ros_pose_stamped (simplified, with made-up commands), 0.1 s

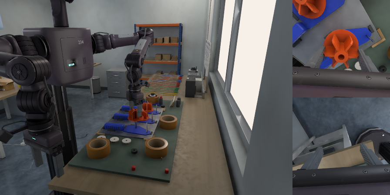R 441 -424 179, 0 0 -100, -100 0 0, 84. L 383 145 124, 0 0 -100, 88 -47 0, 73. Base. Camera 920 -697 551, -46 83 -32, 88 48 -1
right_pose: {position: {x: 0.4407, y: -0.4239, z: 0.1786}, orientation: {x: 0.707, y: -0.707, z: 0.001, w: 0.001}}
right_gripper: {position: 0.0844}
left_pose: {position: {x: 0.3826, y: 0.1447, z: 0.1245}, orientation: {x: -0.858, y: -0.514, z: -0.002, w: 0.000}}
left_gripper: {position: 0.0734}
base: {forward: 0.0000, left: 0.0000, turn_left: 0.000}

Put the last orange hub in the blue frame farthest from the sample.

right_pose: {position: {x: 0.4406, y: -0.4238, z: 0.1786}, orientation: {x: 0.707, y: -0.707, z: 0.002, w: 0.002}}
left_pose: {position: {x: 0.3825, y: 0.1446, z: 0.1124}, orientation: {x: -0.858, y: -0.514, z: -0.002, w: -0.001}}
left_gripper: {position: 0.0614}
base: {forward: 0.0001, left: 0.0000, turn_left: 0.000}
